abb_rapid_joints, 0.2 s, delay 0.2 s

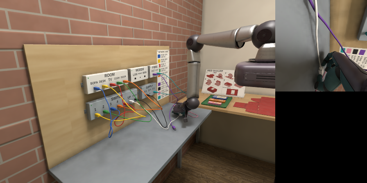R joints 17 91 9 95 26 -67 -68, 501 -169 823, 7 -74 -67, 100 9 0, 16, tips 17 25 106, 17 69 108, 6 43 74, -10 40 66, -21 40 59. Torso joints 908. Base. Camera 56 868 1278, 61 -75 -24, -78 -62 -4
MoveAbsJ [16.6,91.0,8.9,95.5,25.9,-67.4,-67.5], vmax, fine, tool0;
g_MoveTo 16.2;
Set_thumb [17.1,25.2,106.1];
Set_index [16.9,69.4,108.0];
Set_middle [5.8,43.3,74.1];
Set_ring [-9.8,40.0,65.9];
Set_little [-21.0,39.6,59.1];
Set_torso [908.1];
Set_base [0.0,0.0,0.0];

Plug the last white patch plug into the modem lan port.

MoveAbsJ [16.6,91.1,8.8,95.5,25.7,-67.4,-67.4], vmax, fine, tool0;
g_MoveTo 10.8;
Set_thumb [18.1,28.2,106.1];
Set_index [17.9,64.4,108.0];
Set_middle [5.8,43.3,74.2];
Set_ring [-9.8,39.9,65.7];
Set_little [-21.5,39.7,58.5];
